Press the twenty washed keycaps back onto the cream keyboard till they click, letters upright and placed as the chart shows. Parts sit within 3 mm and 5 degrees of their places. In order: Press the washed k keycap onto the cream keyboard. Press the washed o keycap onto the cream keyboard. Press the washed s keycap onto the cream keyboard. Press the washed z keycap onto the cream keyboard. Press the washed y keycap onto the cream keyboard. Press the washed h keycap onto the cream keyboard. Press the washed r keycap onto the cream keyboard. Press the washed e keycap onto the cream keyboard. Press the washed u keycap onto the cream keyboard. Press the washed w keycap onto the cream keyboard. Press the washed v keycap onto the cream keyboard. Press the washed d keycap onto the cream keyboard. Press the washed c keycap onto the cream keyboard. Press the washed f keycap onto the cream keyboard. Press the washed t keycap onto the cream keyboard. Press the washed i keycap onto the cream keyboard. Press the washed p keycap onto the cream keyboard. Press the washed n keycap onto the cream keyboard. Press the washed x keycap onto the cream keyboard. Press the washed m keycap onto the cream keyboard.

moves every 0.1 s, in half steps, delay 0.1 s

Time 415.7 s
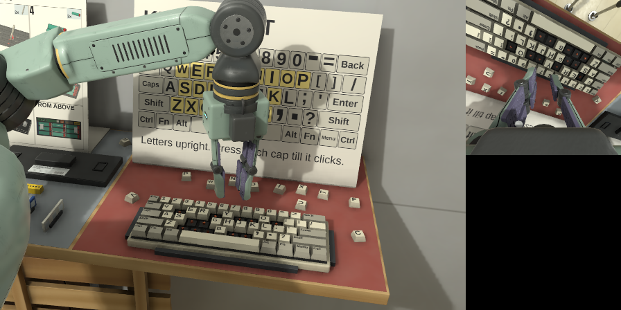C530 R507599403499600500408499460024e424564405

R609502523502414499500
R600502520502422499500
R583502517502436499500
R561508513503450498500
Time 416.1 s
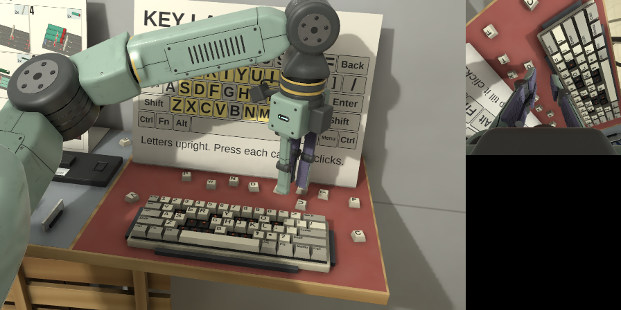C530 R529599408499600499446499416024e446565399

R541512510503464498500
R522510507500482497500
hold
hold
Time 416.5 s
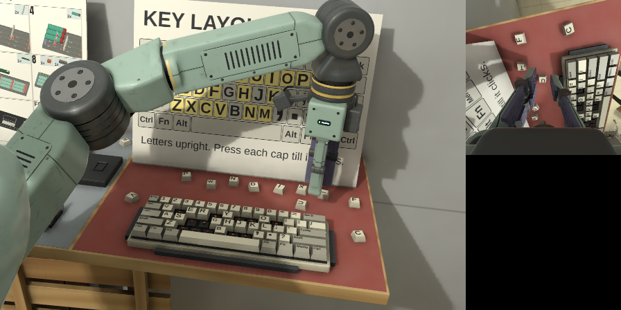C530 R537601410500600499466499406024e452566397

R500500500502500499500
hold
hold
R489506505
